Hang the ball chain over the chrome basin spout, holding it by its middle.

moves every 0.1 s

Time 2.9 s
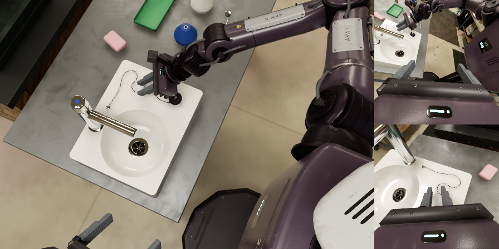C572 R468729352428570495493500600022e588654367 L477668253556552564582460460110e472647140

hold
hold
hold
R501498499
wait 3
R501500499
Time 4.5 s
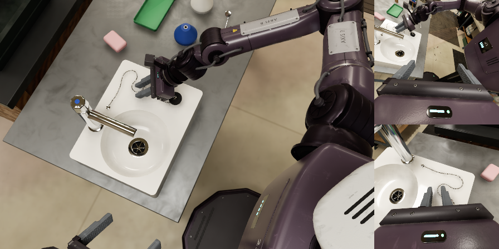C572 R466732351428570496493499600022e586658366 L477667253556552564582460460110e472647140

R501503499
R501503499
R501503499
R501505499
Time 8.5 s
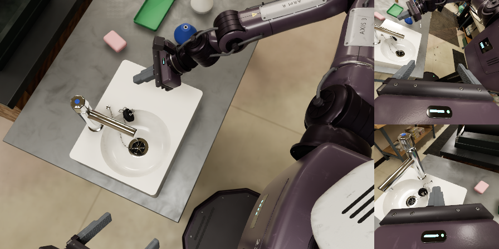C572 R467708349420559491489500599000e595641367 L476668253557552564582460460110e471647140

hold
hold
hold
hold
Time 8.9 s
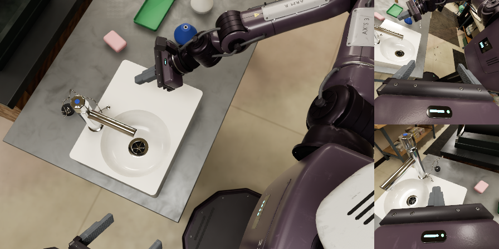C572 R469707348420559491489500599000e595641367 L477667252556552564583460460110e472647140

hold
hold
R502499499
hold
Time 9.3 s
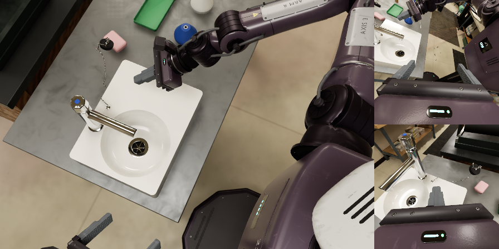C572 R468707348420559491489500599000e595641367 L477668253556552564582460460110e472647140

hold
hold
hold
hold
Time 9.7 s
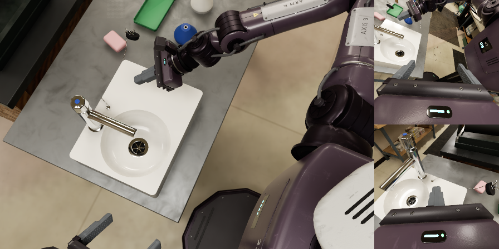C572 R468707348420559491489500599000e595641367 L477668253556552564582460460110e472647140

hold
hold
hold
hold
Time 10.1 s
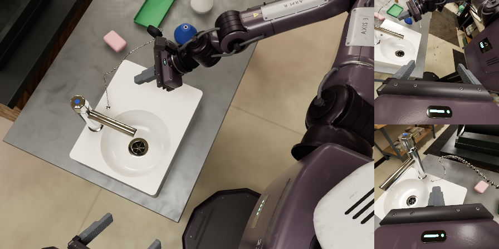C572 R468707348420559491489500599000e595641367 L477667253556552564582460460110e472647140

hold
hold
hold
hold
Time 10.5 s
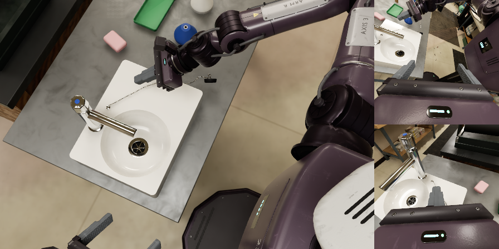C572 R468707348420559491489500599000e595641367 L477668253556552564582460460110e472647140

hold
hold
hold
hold
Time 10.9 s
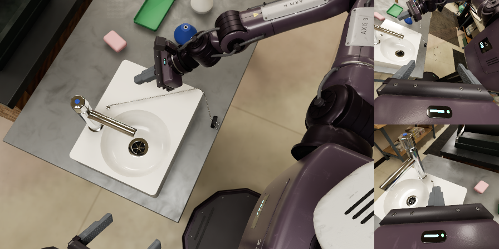C572 R468707348420559491489500599000e595641367 L477668253556552564582460460110e472647140

hold
hold
hold
hold
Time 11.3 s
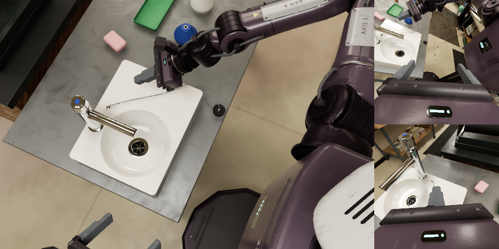C572 R468707348420559491489500599000e595641367 L477668253556552564582460460110e472647140

hold
hold
hold
hold
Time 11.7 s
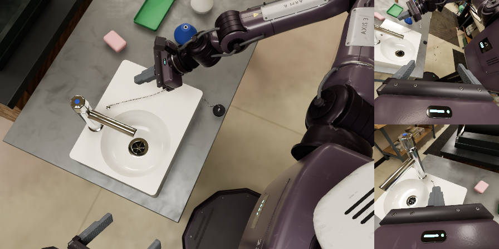C572 R468707348420559491489500599000e595641367 L477668253556552564582460460110e472647140

hold
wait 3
R508499499500501499540
R517500499500502499540
R527501499500503498540
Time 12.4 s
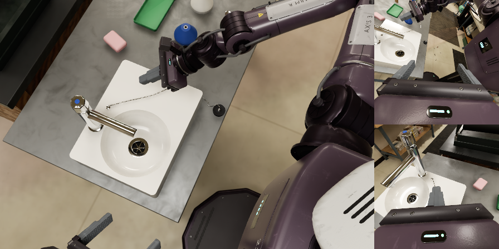C572 R473708348421560493491500600000e597637366 L477668253556552564582460460110e472647140

R536504498500504497540
R542507498500505496540
R545510498500506496540
R546514497500506496533
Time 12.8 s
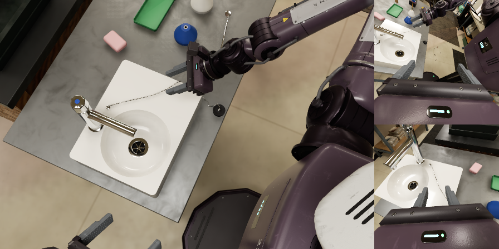C572 R492711348424565499499500600051e602620362 L477667253556552564582460460110e472647140

R545517496500507497500
R543520496500508497500
R542523496500508498500
R539526495500508498500
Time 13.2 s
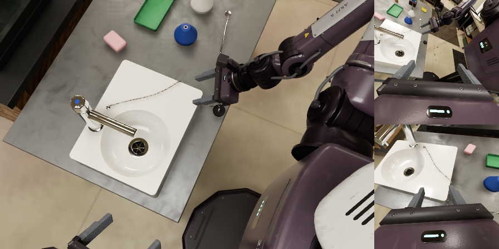C572 R508719346427568507509500600062e602612359 L477668253556552564582460460110e471647140

R535529495500508498500
R529532496500508499500
R525533496500507499500
R520531496500506499500
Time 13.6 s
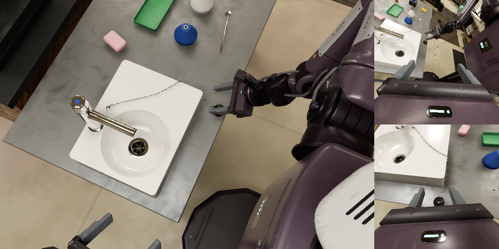C572 R523735344430570516522500598062e601622363 L477668253556552564582460460110e471647140

R516528496500506500500
R512521496500505500500
R508514497500503500500
R504507498
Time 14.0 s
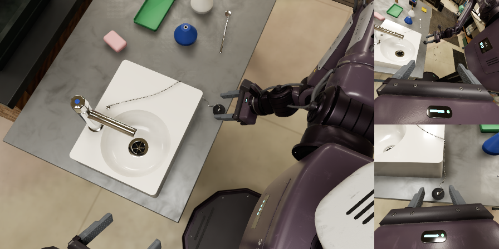C572 R527744343431570520528500596062e600633365 L477667253556552564582460460110e471647140

hold
hold
hold
R499504500
R498509500
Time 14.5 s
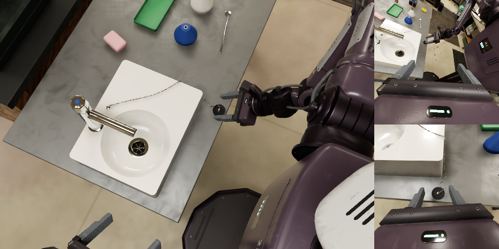C572 R527745343431570520528500596062e600635365 L477668253556552564582460460110e471647140

R498512500
R499513500501500500500
R499512499
R499509499
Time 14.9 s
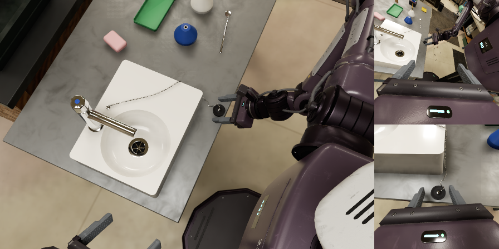C572 R526751344431569520528500596062e600641365 L477668253556552564582460460110e471647140

R500505500
hold
R501499499
hold
R501499499500500500471
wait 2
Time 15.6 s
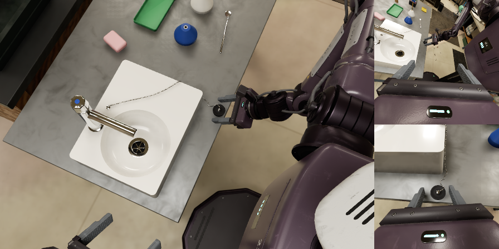C572 R526751344431569520528500596062e600642365 L477668253556552564582460460110e471647140

hold
hold
hold
hold
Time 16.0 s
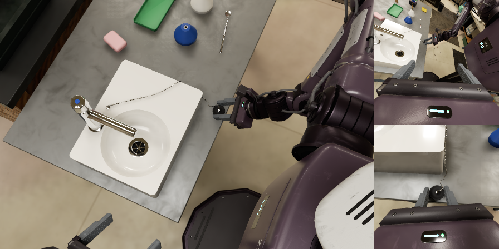C572 R526751344431570520528500596038e600642365 L477667253556552564582460460110e471647140

hold
R500500499500500500492
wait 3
R501492499
R501482499
R501474500500499501500
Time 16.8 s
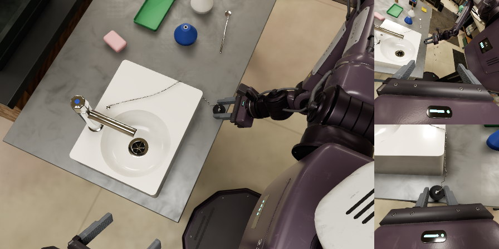C572 R526748344431570520528500596038e600638365 L477668253556552564582460460110e471647140

R500469499500497501500
R498465499500494500500
R495463500500491500500
R492461500500490501500e504450487
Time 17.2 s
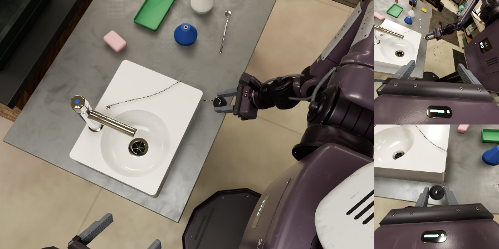C572 R524733344429569514520500598038e600621363 L477667253556552564582460460110e471647140

R490460500500490501500
R488460502500491500500
R487463504500493500500
R490472506500496500500e477463489
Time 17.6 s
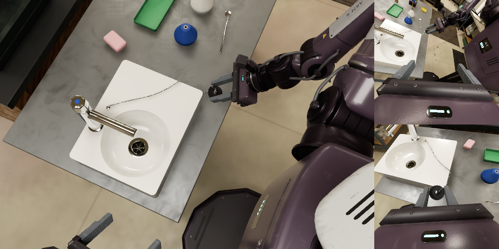C572 R520718345428569506508500600038e601601354 L477668253556552564582460460110e471647140

R492483503500497500500e450468500
R492488501e442475502
R491488500500498501500e447481498
R492488500500498501500e457485494
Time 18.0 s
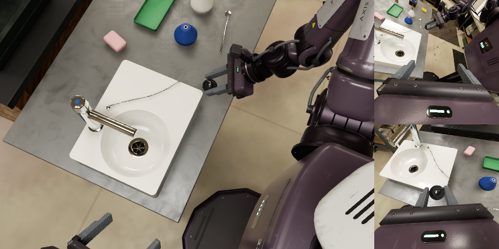C572 R515710346428570502503500600038e579588353 L476668253556552564582460460110e471647140

R493488500500498501500e469487491
R488480502500497501500e490482483
R480472505500496501500e512478476
R477469507500495501500e524481476
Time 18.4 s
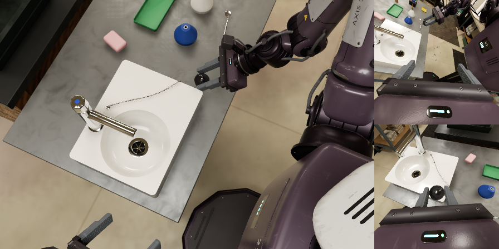C572 R509701347427569499498500600038e574580346 L477668253556552564582460460110e472647140

R476469508500495501500e527488481
R475470509500496500500e527495487
R475472509500496500500e526501493
R475472509500497501500e524507500
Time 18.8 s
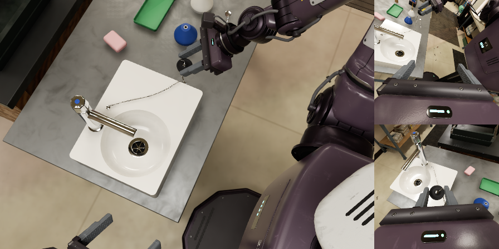C572 R497688351427568493491501600038e586577339 L477668252556552564582460460110e471647140

R474473508500497501500e521511505
R474473508501496501500e517514510
R475474508501497501500e513517514
R474474508500497501500e509519517
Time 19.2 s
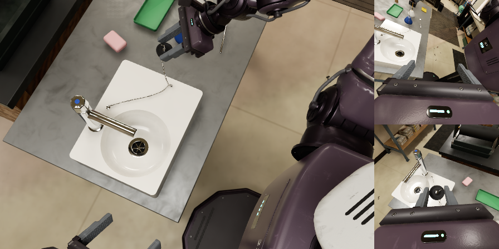C572 R485677355427567490486500599038e594583343 L477667253556552564582460460110e471647140

R474475508500497501500e501516516
R475476509500497501500
R477479508500497501500
R492495502
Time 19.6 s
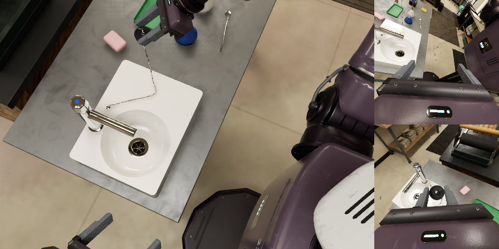C572 R475668359427567487482500598038e592587348 L477668253556552564582460460110e471647140

R510514497
R519523494
R521525494 L503499499
R520525493
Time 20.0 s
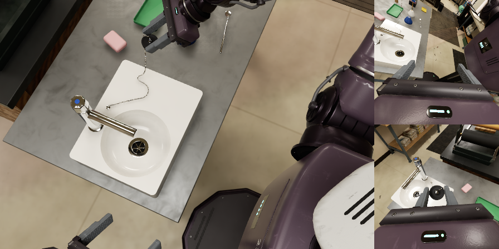C572 R478674358426566486481500598038e594589349 L477667253556552564582460460110e472647140

R518524492
R518523491500501499500
R520521490
R521520489500502499500e501499499
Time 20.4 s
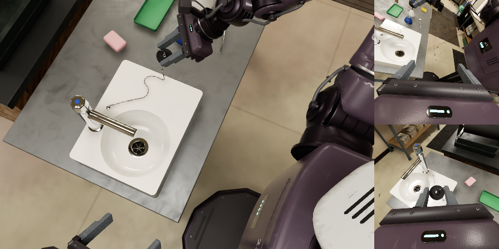C572 R488686354427567487482500598038e596590349 L477668253556552564582460460110e472647140

R520519489500503499500e499499500
R519521489500504499500
R516523489500504500500
R511525491500503500500
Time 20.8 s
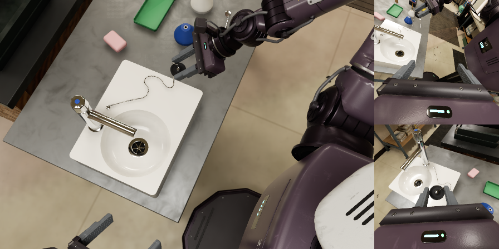C572 R495694350427568490487500599038e597591350 L477667252556552564582460460110e472647140

R505527492500503499500
R500528492500503499500
R496527491501503499500
R493526490501503499500
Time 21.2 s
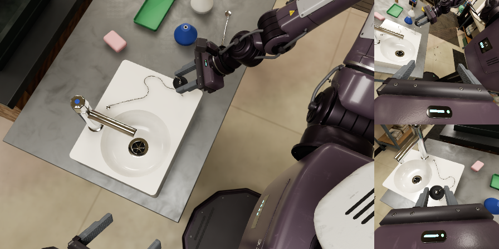C572 R495708346427568494492500600038e595602358 L477668253556552564582460460110e472647140

R491525489500502499500
R491519491500502499500
R492513494
R496506496
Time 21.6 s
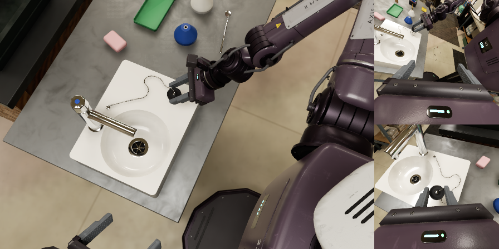C572 R491717342428569497495500600038e594618365 L477667253556552564582460460110e472647140

hold
R501499499
hold
hold
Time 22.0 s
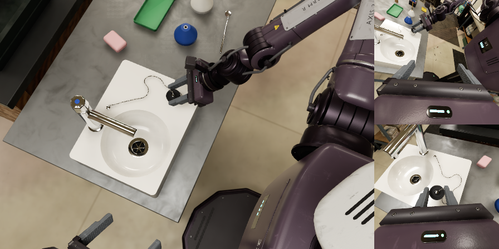C572 R491718342428569496495500600038e594619365 L477667253556552564582460460110e472647140

hold
hold
hold
R502505493500501500500
R503511487500502500500
